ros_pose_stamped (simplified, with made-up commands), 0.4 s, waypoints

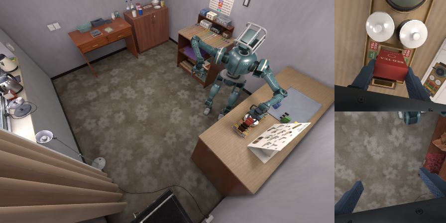R 325 -342 204, 0 0 -100, 0 100 0, 110. L 538 326 134, 1 0 -100, 35 94 0, 55. Base. Camera 1489 2 1298, -45 -30 -84, -52 86 -3
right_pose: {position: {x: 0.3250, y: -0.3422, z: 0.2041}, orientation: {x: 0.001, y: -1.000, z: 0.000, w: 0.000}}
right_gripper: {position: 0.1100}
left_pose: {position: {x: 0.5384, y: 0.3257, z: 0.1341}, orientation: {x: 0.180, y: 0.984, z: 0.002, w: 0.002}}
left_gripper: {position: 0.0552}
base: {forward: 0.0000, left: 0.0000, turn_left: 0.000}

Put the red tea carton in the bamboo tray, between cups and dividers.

right_pose: {position: {x: 0.3249, y: -0.3422, z: 0.2044}, orientation: {x: 0.001, y: -1.000, z: 0.000, w: 0.000}}
left_pose: {position: {x: 0.5384, y: 0.3256, z: 0.1300}, orientation: {x: 0.180, y: 0.984, z: 0.002, w: 0.002}}
left_gripper: {position: 0.0500}
base: {forward: 0.0001, left: 0.0000, turn_left: 0.000}
